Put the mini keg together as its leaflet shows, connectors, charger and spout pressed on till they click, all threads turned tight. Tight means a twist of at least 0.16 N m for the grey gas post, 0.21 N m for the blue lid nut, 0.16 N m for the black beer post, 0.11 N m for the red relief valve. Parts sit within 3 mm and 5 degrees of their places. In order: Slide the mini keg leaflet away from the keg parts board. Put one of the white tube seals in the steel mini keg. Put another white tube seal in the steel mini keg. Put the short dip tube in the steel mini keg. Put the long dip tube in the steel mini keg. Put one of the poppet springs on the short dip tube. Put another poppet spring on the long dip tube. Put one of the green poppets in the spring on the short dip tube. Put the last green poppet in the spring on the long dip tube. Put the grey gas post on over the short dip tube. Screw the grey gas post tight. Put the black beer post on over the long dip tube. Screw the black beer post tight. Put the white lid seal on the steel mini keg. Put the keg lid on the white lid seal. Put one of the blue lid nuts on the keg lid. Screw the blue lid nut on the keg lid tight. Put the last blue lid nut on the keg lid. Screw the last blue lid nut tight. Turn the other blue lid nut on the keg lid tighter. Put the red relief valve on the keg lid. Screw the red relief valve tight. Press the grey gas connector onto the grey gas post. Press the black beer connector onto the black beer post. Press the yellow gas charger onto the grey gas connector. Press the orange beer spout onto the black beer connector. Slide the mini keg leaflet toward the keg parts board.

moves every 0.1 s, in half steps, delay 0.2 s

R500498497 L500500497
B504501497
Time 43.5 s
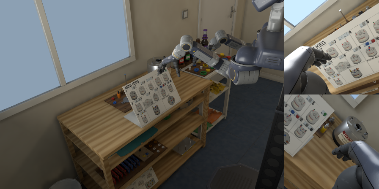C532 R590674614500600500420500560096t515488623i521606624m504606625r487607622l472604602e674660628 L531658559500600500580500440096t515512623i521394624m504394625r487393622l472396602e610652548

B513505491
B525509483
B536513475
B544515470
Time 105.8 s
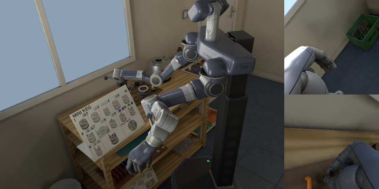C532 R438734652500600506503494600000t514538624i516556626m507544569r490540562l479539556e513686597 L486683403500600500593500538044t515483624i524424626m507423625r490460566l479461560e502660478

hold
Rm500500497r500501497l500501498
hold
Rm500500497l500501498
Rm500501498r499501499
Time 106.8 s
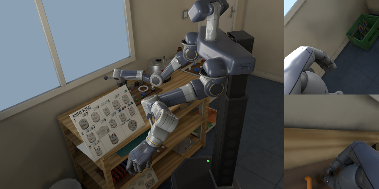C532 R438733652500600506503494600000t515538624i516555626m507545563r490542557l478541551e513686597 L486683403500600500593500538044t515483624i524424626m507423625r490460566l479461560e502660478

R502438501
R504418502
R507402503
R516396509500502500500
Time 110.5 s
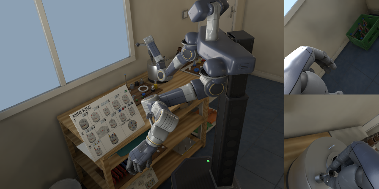C532 R506693701503600504520496598000t515538624i516555626m507545562r490542556l478542551e527691618 L486682403500600500593500538044t515483624i524424626m507423625r490460566l479461560e502660478

Rt503512496i502487495r500501500
hold
hold
R501504498
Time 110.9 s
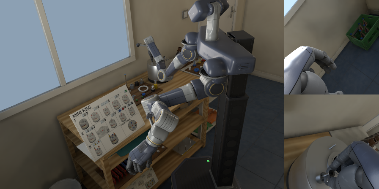C532 R505694701503600504520496598000t515537625i516555626m507545562r490543556l478542551e528691618 L486682403500600500593500538044t515483624i524424626m507423625r490460566l479461560e502660478

R501510498
R503510499
hold
R503500499
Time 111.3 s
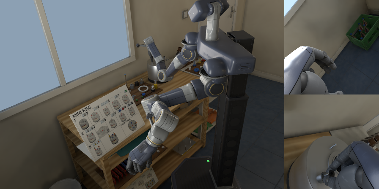C532 R505695701503600504520496598000t515537625i516555626m507545562r490543556l478542551e528692618 L486683403500600500593500538044t515483624i524424626m507423625r490460566l479461560e502660478

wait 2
Rt501510497i501491497
Rt500503499i500497499
Rt500499500i500501500
Rt500498500i500502500
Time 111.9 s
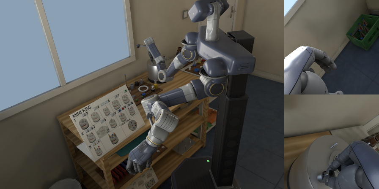C532 R505696701503600504520496598000t515537625i516555626m507545562r490543556l478542551e528692618 L486683403500600500593500538044t515483624i524424626m507423625r490460566l479461560e502660478

Rt501497500i500503500
Rt500496500i499504500
Rt500492500i499508500m500499505r500498503l500499503
Rm500499504r500497504
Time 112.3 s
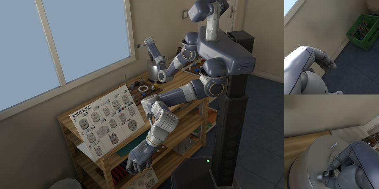C532 R505696701503600504520496598002t516534625i516558626m507545562r490543556l478542551e528692618 L486682403500600500593500538044t515483624i524424626m507423625r490460566l479461560e502660478

Rt500496500m500499508r500498506l501498506
Rm500500505r500500504l501499503
Rr500500503
Rm499500502r500500502l500500502
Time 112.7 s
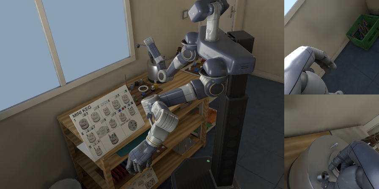C532 R505696701503600504520496598012t515527625i515566626m507543570r490540562l479539556e528692618 L486683403500600500593500538044t515483624i524424626m507423625r490460566l479461560e502660478

Rm499500502r500500502
Rm500500502r500500502
R501498498m500500502r500500502l500500502
R496486494500496500500m500500502
R486474487500492500500
R464480473499482502500
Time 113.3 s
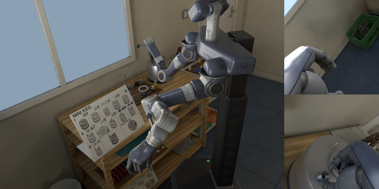C532 R505695701503600504519496598012t515527625i515566626m506543574r490540566l478539559e528691618 L486682403500600500593500538044t515483624i524424626m507423625r490460566l479461560e502660478

R441494460499472502500
R431502453500466500500
R428502451502466501500
R429502450501466503500
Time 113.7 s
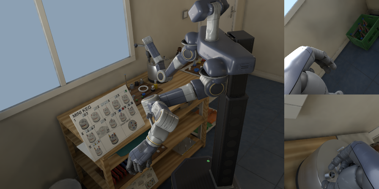C532 R495693694502600504504496600012t515527625i515566626m506543574r490540566l478539559e526692615 L486682403500600500593500538044t515483624i524424626m507423625r490460566l479461560e502660478

R430502450499464502500
R429502452499464502500
R429502452499466502500
R429504450499466502500
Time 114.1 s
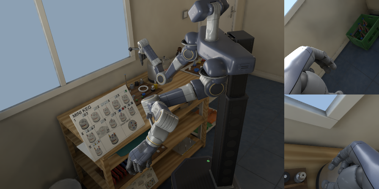C532 R477693682500600505474496596012t515527625i515566626m506543574r490540566l478539559e525693610 L486683403500600500593500538044t515483624i524424626m507423625r490460566l479461560e502660478

R428502451501466503500
R429502452501466503500
R431502453499466502500
R435506455499468502500
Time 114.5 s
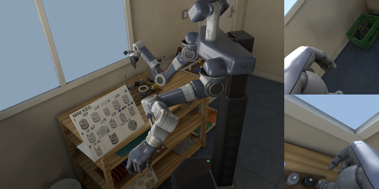C532 R461694671498600505450495587012t515527625i515566626m506543574r490540566l478539559e522692607 L486683403500600500593500538044t515483624i524424626m507423625r490460566l479461560e502660478

R443510461499472502500
R465518475499482502500
R485522489501492503500
R497518497
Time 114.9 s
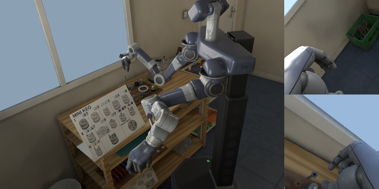C532 R449697663497600504434495575012t515527625i515566626m506543574r490540566l478539559e521691606 L486683403500600500593500538044t515483624i524424626m507423625r490460566l479461560e502660478

R503510499500498500500
R503504499
hold
hold
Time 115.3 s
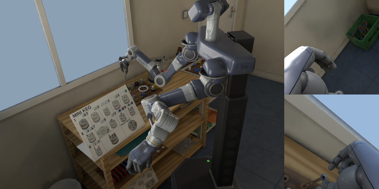C532 R448700663497600504433495574012t515527625i515566626m506543574r490540566l478539559e522692605 L486683403500600500593500538044t515483624i524424626m507423625r490460566l479461560e502660478

hold
R503512499t500501500i500499500
R503526499
R503530499
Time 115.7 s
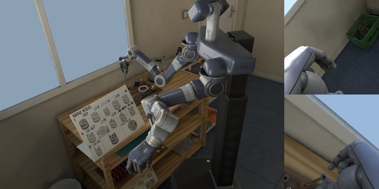C532 R448702663497600504433495574012t515528625i515565626m506543574r490540566l478539559e522693605 L486683403500600500593500538044t515483624i524424626m507423625r490460566l479461560e502660478

R503522499
R503514499
R503508499
hold
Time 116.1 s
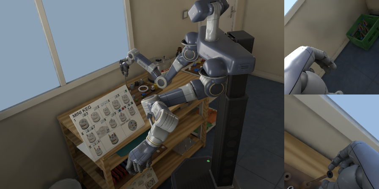C532 R448707663497600504433495574011t515528625i515565626m506543574r490540566l478539559e524695604 L486683403500600500593500538044t515483624i524424626m507423625r490460566l479461560e502660478

hold
R502498501
hold
Rt500505500i501494500
Rt500506500i501493500
Rt500506500i501493500
Rt499506500i500493500
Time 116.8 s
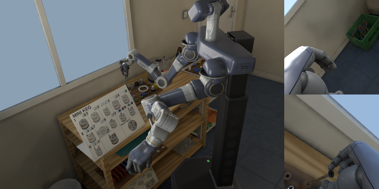C532 R448707663497600504433495574007t515531625i516562626m506543574r490540566l478539559e524695604 L486683403500600500593500538044t515483624i524424626m507423625r490460566l479461560e502660478

Rt499506500i500493500
Rt500506500i501493499
Rt501505498i501493497
Rt502511496i502490496m500500497r500500498l501500498
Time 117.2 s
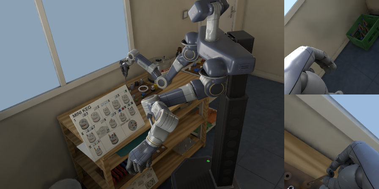C532 R448707663497600504433495574000t514535626i516557627m506543574r490540566l478539559e524695604 L486683403500600500593500538044t515483624i524424626m507423625r490460566l479461560e502660478

Rt502515494i502487495r500500497
Rt502513495m500500497l501500497
Rm500500497r500500497
Rm500500497r500500497l501500498
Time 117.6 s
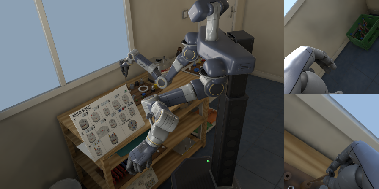C532 R448707663497600504433495574000t515537624i516555626m506543571r490540563l479539557e524695604 L486683403500600500593500538044t515483624i524424626m507423625r490460566l479461560e502660478

Rm500500497r500500497l500500498
R503496499
R503482499m500500497r500500497l500500498
R503464499
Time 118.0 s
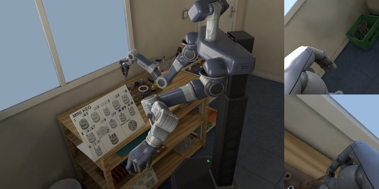C532 R448707663497600504433495574000t515536624i516554626m506544568r490540560l479539555e524695604 L486683403500600500593500538044t515483624i524424626m507423625r490460566l479461560e502660478

R503454499m500500497r500501497l500501498
R502450501
R504444502t502512496m500501498l500501499
R507436503500502500500m500501498r499501499l500501499
